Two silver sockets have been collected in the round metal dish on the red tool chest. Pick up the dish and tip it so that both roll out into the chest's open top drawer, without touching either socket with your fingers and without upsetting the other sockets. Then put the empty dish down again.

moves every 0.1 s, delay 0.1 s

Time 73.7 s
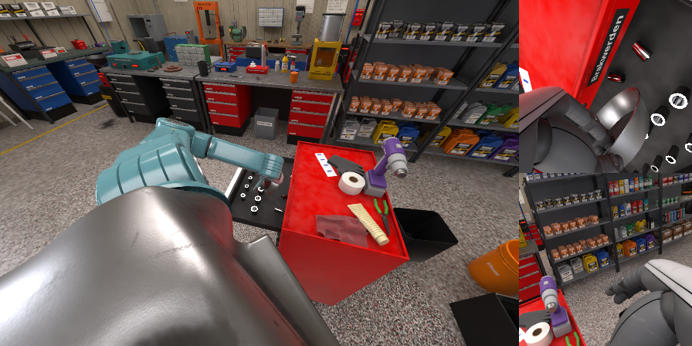C544 R612552271466564569588497547096t515488623i521606624m504606625e603560163 L504631382453557567416447486000t516460623i520448624m505444625e442563349

L511481495494493477500
L516485493494494477500
L519489492495494477500
L522494492495494477500
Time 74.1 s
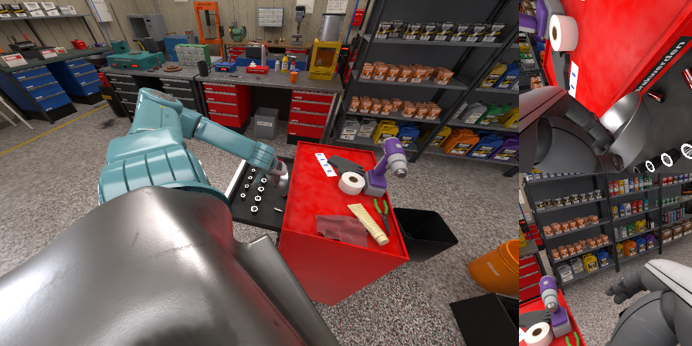C544 R612552271466564569588497547096t515488623i521606624m504606625e603560163 L510624379470576558405477481000t516460623i520448624m505444625e438547351

L524498491495494477500
L525502490495493477500
L526506490494493477500
L526511490495494477500
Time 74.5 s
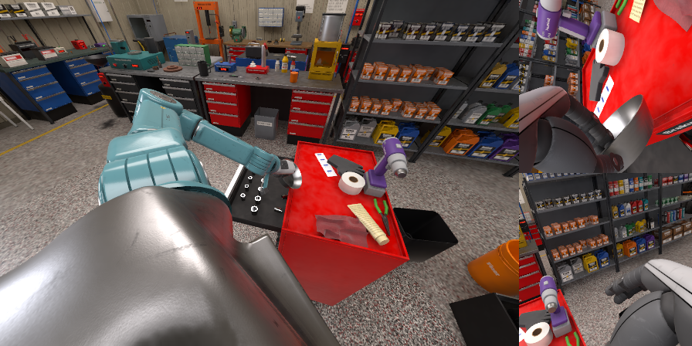C544 R612552271466564569588497547096t515488623i521606624m504606625e603560163 L520624375489586550404504473000t516460623i520447624m505444625e437547351

L526515490495494477500
L525519490495494477500
L523523490495494477500e500551479
L520526491495494477500
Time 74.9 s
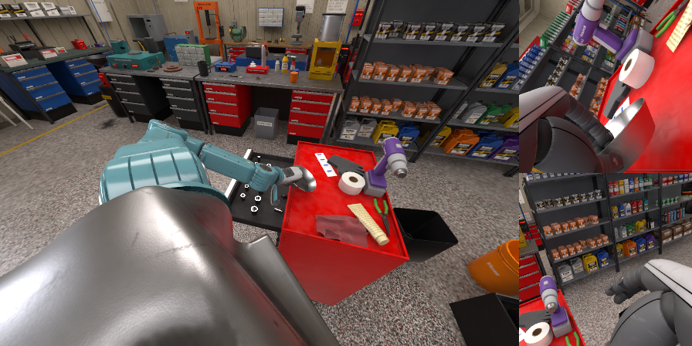C544 R612552271466564569588497547096t515488623i521606624m504606625e603560163 L532630371515589543413533463000t516459623i520447624m505444625e437564346

L516528493496494479500
L511527495497495483500
L507523496498496486500
L504517497498498489500
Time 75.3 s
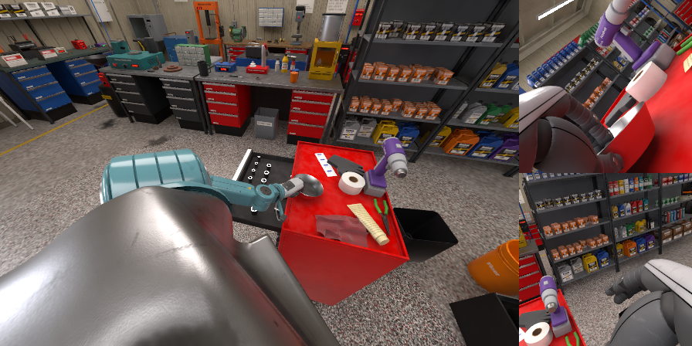C544 R612552271466564569588497547096t515488623i521606624m504606625e603560163 L540643367539583540431555453000t516459623i520447624m505445625e437586333

L501514498499498492500
L501510499499498495500
L501507499499499497500t501489496i500508497m500504498
L500503500t500496499i500503499m500501499
